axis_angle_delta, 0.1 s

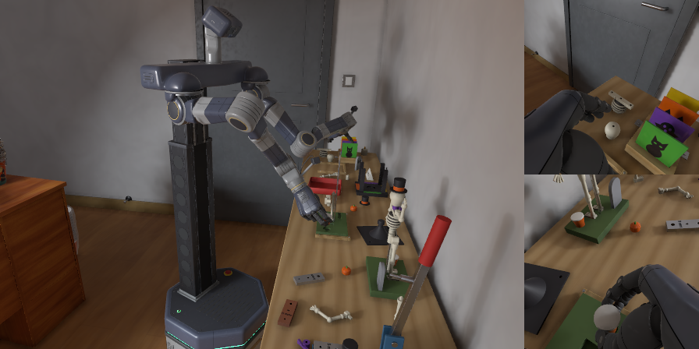R 555 -20 67, 40 54 -74, 60 -77 -24, 24, tips 15 26 124, 24 65 125, 7 65 125, -10 43 56, -22 42 51. L 309 697 162, 12 69 -72, 98 -18 0, 96, tips 15 12 123, 21 -106 124, 4 -106 125, -13 -107 122, -28 -104 102. Base. Camera 1001 -1088 648, -52 78 -35, 83 56 1

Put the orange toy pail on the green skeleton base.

right position: 0.4 -0.3 -1.2; rotation: 0.25 0.32 0.91 1.3; gripper: 1.0; thumb: 0.1 1.2 -0.3; index: 0.0 -0.5 -0.1; middle: 0.0 -0.5 -0.2; ring: 0.0 0.0 0.0; little: 0.0 0.0 0.0
left position: 0.0 0.0 0.0; rotation: -0.96 -0.30 0.03 0.1
base: 0.0 0.0 0.0
